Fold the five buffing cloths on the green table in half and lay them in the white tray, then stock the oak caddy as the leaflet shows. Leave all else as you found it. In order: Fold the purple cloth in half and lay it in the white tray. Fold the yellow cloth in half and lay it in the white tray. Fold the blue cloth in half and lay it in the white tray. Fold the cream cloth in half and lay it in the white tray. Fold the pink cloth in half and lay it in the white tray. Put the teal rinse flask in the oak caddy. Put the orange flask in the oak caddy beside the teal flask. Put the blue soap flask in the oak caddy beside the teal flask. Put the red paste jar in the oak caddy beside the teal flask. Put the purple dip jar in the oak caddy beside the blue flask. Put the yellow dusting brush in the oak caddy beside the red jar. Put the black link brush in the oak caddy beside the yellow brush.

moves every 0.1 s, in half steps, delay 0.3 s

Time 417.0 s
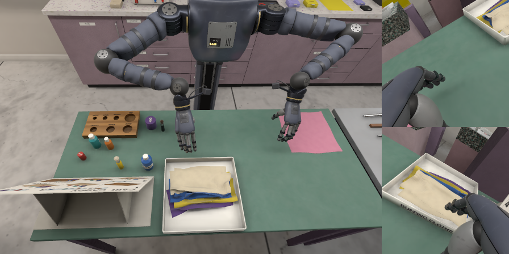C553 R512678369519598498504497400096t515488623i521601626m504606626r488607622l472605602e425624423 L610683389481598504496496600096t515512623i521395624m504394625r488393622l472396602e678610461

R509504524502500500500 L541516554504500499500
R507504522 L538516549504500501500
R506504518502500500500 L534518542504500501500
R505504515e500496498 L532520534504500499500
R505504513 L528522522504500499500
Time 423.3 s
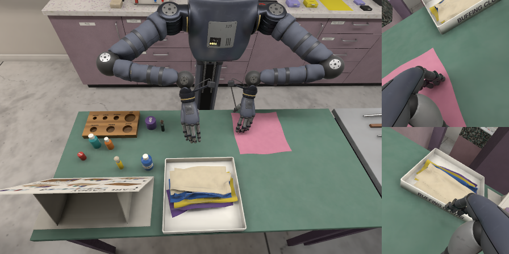C553 R517680382519598500504500400096t515488623i521603625m504606626r488607622l472605602e427627422 L568699411481598510495489599096t515512623i521395624m504394625r488393622l472396602e655629427

L492492500
L498484500m500501501e501482494
L500480500m498500500
L500488502m498499499
L500494500
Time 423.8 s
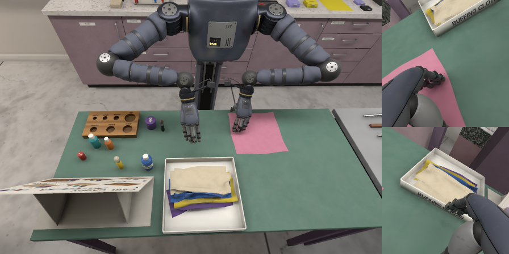C553 R517680382519598500504500400096t515488623i521603625m504606626r488607622l472605602e427627422 L564698411481598511495488599096t515512623i521395624m506394626r488393622l472396602e651630424

hold
hold
hold
R506502501 L504498499
R516504503 L511496498498500500500
R529506508 L520492494
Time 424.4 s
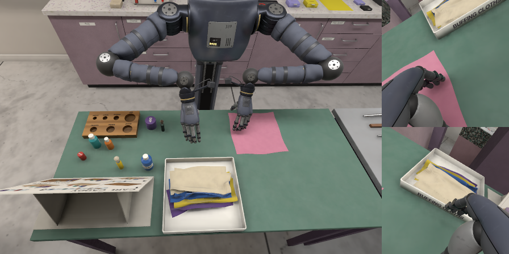C553 R517680382519598500504500400096t515488623i521603625m504606626r488607622l472605602e427627422 L564696411481597511496487599096t515512623i521395624m504394625r488393622l472396602e651627423

R541508511 L530488492
R552512515 L539488488498500500500
R560512517e551522464 L546490486
R566512518502500500500e560522462 L554496485498500500500
R570512517e565524463 L561498485496500501500
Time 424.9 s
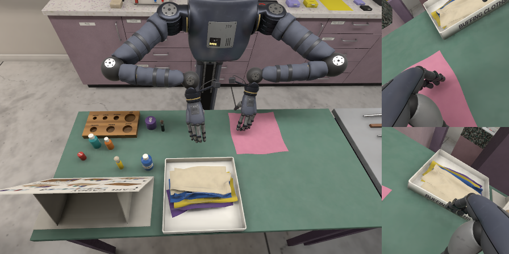C553 R524682383519598500504500400096t515488623i521603625m504606626r488607622l472605602e432630418 L570694409481598510496489599096t515512623i521395624m504394625r488393622l472396602e656625426

R571514520502500500500e571524466 L567498484
R571514522e574524471 L571500485498500500500
R571512520502500500500e575522475 L571500485498500500500
R570512517504500501500e574520479 L567498484498500500500
R564514518e567520486 L563498485496500499500
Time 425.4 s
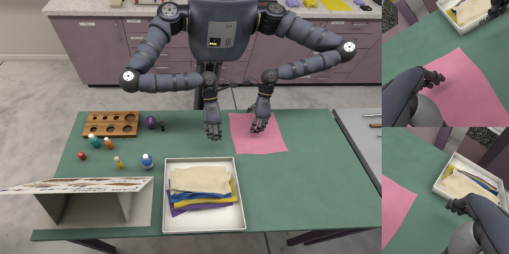C553 R542685389519598502504501400096t515488623i521604625m504606626r488607622l472605602e449636409 L586693405481598508496491600096t515512623i521395624m504393625r488393622l472396602e668619441

R558516517502498500500e561518491 L558500486
R550516513 L548500488
R543516511502500498500 L539502488498500500500
R537518510 L533506491
R531520507 L526510493
